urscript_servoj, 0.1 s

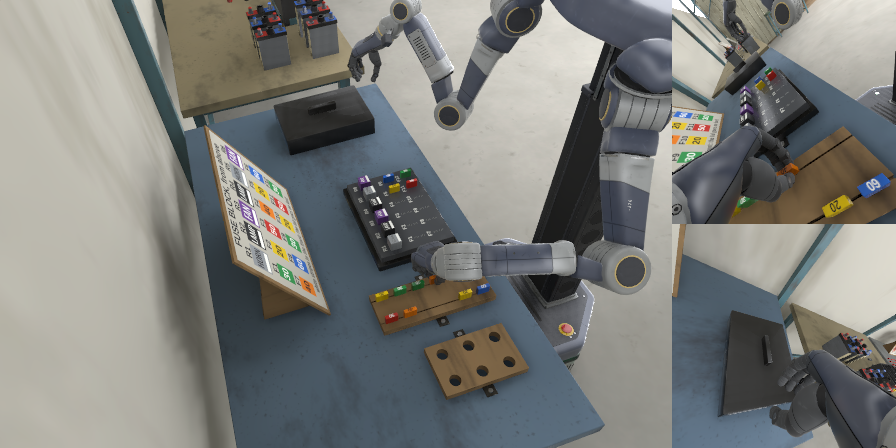R joints 19 27 29 117 -3 -105 -17, 383 -450 167, 0 1 -100, 83 -56 0, 30, tips 15 25 124, 21 69 125, 4 69 125, -12 70 122, -28 72 109. L joints 57 43 -69 82 76 -90 -75, 446 203 39, 0 0 -100, 0 100 0, 4, tips 15 -38 124, 23 -57 125, 6 -57 125, -10 -40 60, -21 -40 55. Torso joints 589. Base. Camera 785 795 993, -13 -65 -75, -95 29 -8
servoj([0.3287, 0.4678, 0.5085, 2.0472, -0.0595, -1.8333, -0.2968]) # right
rq_move(176) # right
set_thumb([0.015, 0.025, 0.124]) # right
set_index([0.021, 0.069, 0.125]) # right
set_middle([0.004, 0.069, 0.125]) # right
set_ring([-0.012, 0.070, 0.122]) # right
set_little([-0.028, 0.072, 0.109]) # right
servoj([0.9972, 0.7583, -1.2000, 1.4319, 1.3348, -1.5635, -1.3161]) # left
rq_move(245) # left
set_thumb([0.015, -0.038, 0.124]) # left
set_index([0.023, -0.057, 0.125]) # left
set_middle([0.006, -0.057, 0.125]) # left
set_ring([-0.010, -0.040, 0.060]) # left
set_little([-0.021, -0.040, 0.055]) # left
set_torso([0.589])
set_base([0.000, 0.000, 0.0000])

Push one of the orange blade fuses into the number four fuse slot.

rq_move(174) # right
set_thumb([0.015, 0.024, 0.124]) # right
set_index([0.021, 0.070, 0.126]) # right
set_middle([0.004, 0.070, 0.125]) # right
servoj([0.9867, 0.7954, -1.1650, 1.4784, 1.3642, -1.6076, -1.2582]) # left
rq_move(255) # left
set_thumb([0.017, -0.058, 0.116]) # left
set_index([0.022, -0.048, 0.121]) # left
set_middle([0.005, -0.047, 0.120]) # left
set_ring([-0.010, -0.040, 0.058]) # left
set_little([-0.021, -0.040, 0.053]) # left
